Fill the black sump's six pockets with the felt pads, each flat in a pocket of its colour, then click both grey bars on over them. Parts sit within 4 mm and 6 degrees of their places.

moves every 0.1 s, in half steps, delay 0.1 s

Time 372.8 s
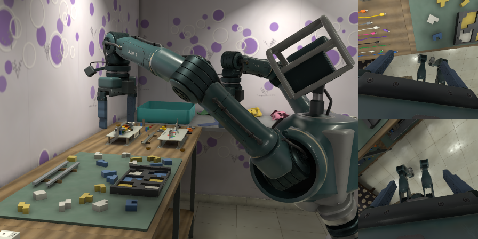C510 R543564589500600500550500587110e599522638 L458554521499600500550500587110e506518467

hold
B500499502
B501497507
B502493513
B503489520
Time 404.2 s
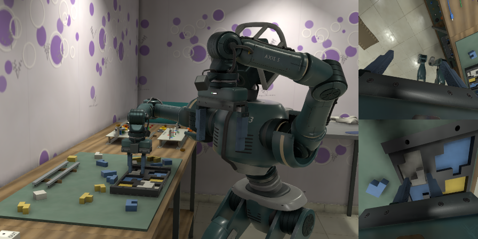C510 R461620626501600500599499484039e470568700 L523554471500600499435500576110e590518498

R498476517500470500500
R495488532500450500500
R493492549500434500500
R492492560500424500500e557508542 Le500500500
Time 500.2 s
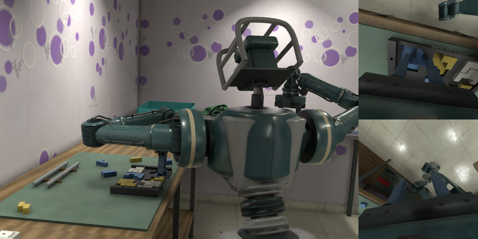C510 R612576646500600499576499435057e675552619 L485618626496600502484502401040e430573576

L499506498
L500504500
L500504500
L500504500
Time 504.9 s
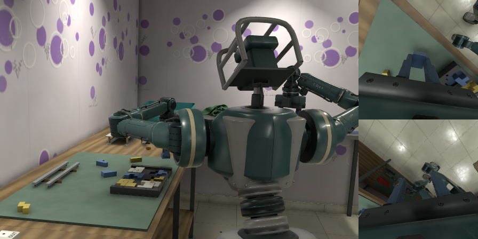C510 R612576646500600499576499435057e675552620 L486612663499600502523502403028e443571599

Re500496497 L471494382497534500500
L472496389497534500500
L476500401499534498500
L481506423499528498500
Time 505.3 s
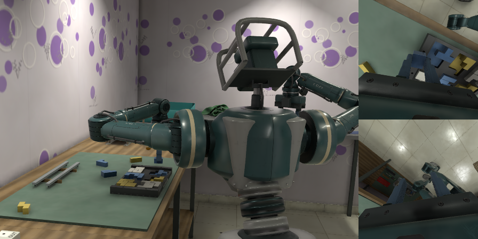C510 R612576646500600499576499435057e675552619 L480611639499600502498502400028e431570580

L487506446498520501500
L493510472498512501500
L497514493
L500510500
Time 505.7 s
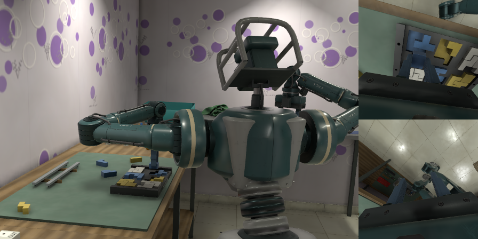C510 R612576646500600499576499435057e675552619 L478613629499600502485501401028e429571573

hold
hold
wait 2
L501502502499500498500
L501506502
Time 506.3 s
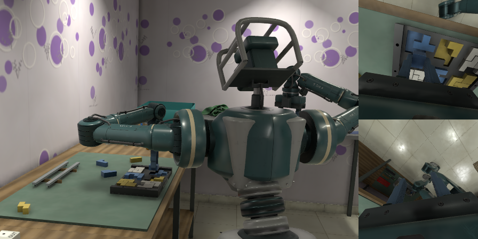C510 R612576646500600499576499435057e675552619 L478614629499600501485501401028e429571573

L500510500
L500510500
L502510499502500499500
L504510499
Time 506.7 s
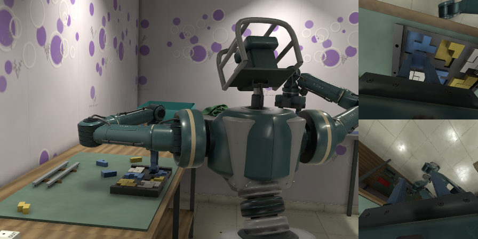C510 R612576646500600499576499435057e675552619 L478616629499600501485501401028e429572573

L503508500
L500508500
L500508500
L500508500
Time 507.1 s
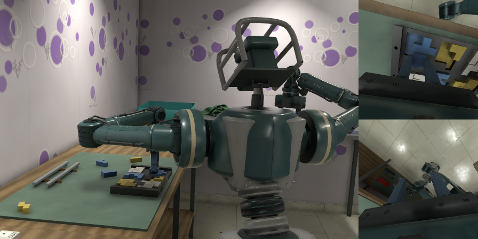C510 R612576646500600499576499435057e675552619 L478618629500600502485502401028e429572572

L497506500
L497506500
L497506500
L500506500
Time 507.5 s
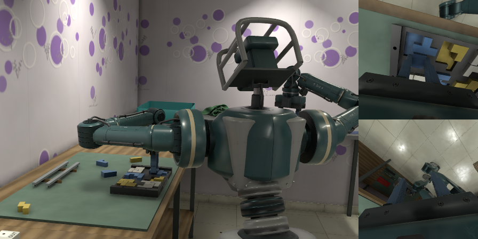C510 R612576646500600499576499435057e675552619 L478619629500600502485502401028e429573572

hold
hold
L500500500
hold
L500500500500500500511
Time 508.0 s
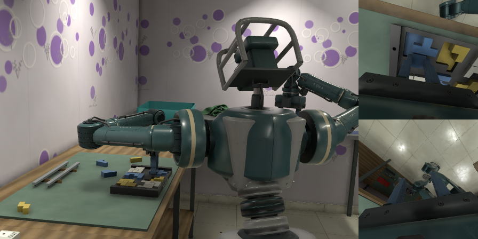C510 R612576646500600499576499435057e675552619 L478620629500600502485502401028e429573572

hold
hold
hold
L500494500
L500476500
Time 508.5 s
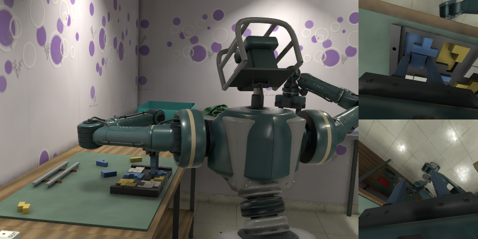C510 R612576646500600499576499435057e675552619 L478620629500600502485502401039e429573572

L490466500500496500510
L469474500500486500500
L442484498498474501500
L415490499498464501500
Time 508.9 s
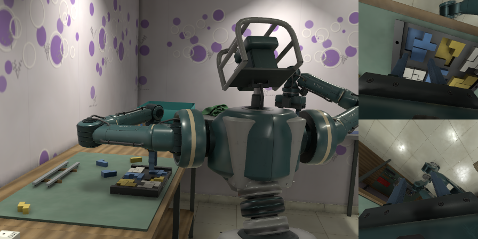C510 R612576646500600499576499435057e675552619 L473614629500600501492501400049e428571568

L393496499500458500500
L385500498500456500500
L388502498501456502500
L398506498500456503500
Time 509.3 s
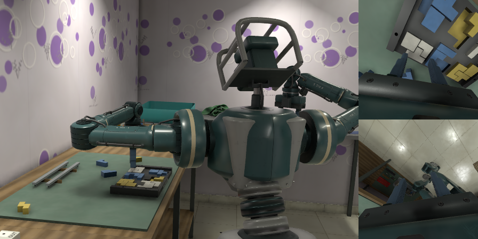C510 R612576646500600499576499435057e675552619 L450613628500600501524501403049e426570557

L413508498498458501500
L435510499498466501500
L459510500501478502500
L482508499501490502500
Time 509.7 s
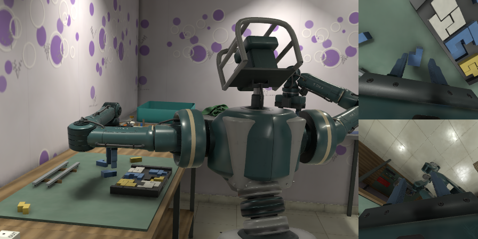C510 R612576646500600499576499435057e675552619 L433615628499600500550500413049e426571554

hold
L500500500
L500498500500500500500
L501506502
L503524503
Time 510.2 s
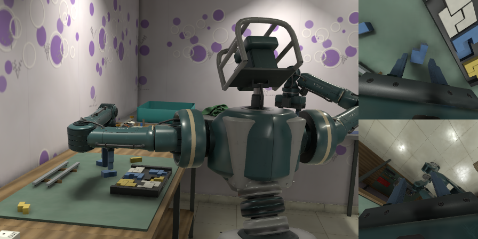C510 R612576646500600499576499435057e675552619 L432616628499600501552501415049e426571554

L501534502
L501526502
L500512500500500500475
L500504500
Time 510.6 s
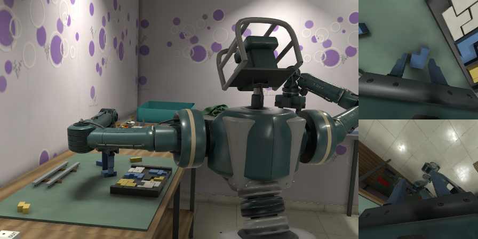C510 R612576646500600499576499435057e675552619 L432621628499600501552501415049e426572554

hold
hold
hold
hold
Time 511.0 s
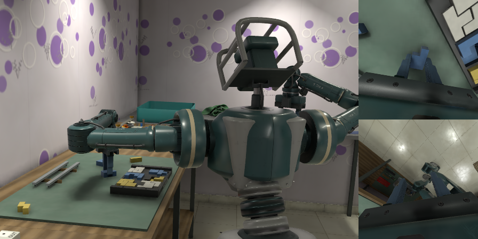C510 R612576646500600499576499435057e675552619 L432621628499600501552501415029e426572554

L500490500
L500464500
L506448495502494499500
L520460484500476500500
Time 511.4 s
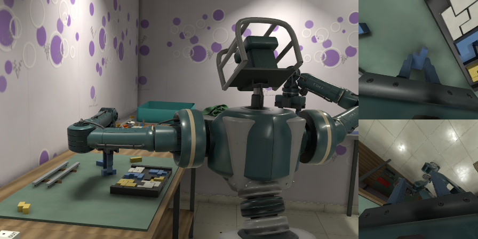C510 R612576646500600499576499435057e675552619 L432617628499600501552501415027e426571553

L538478467500456500500
L558486451500440500500
L569490439499432498500
L569496439499428498500
